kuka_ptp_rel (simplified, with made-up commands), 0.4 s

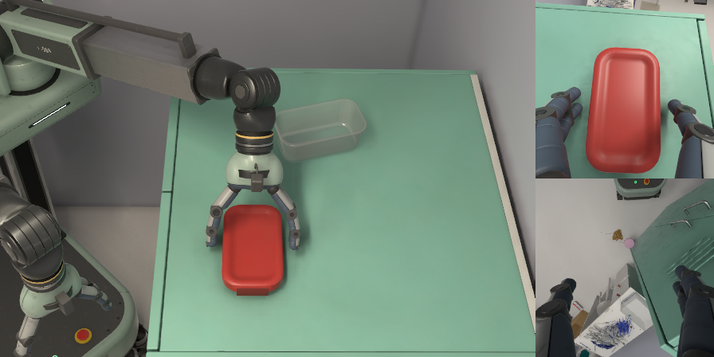R joints 0 110 251 0 -110 -90, 683 -170 1200, 0 0 -100, 0 100 0, 126, tips 0 -75 146, 12 74 147, -12 74 147. L joints 6 109 256 25 -87 43, 782 139 1231, 39 -39 -84, -71 -71 0, 116, tips 0 68 146, 12 -65 147, -12 -65 147. Torso joints 709. Camera 1301 -395 2283, -43 47 -77, 71 70 2

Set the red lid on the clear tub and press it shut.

L: PTP_REL {A1 0.03, A2 -0.42, A3 -1.1, A4 0.02, A5 0.36, A6 -0.20}
L: GRIP(113.7)
L: SET_thumb({thumb_x 0.0, thumb_y 0.9, thumb_z -2.3})
L: SET_index({index_x 0.0, index_y -1.4, index_z -1.0})
L: SET_middle({middle_x 0.0, middle_y -1.7, middle_z -1.1})
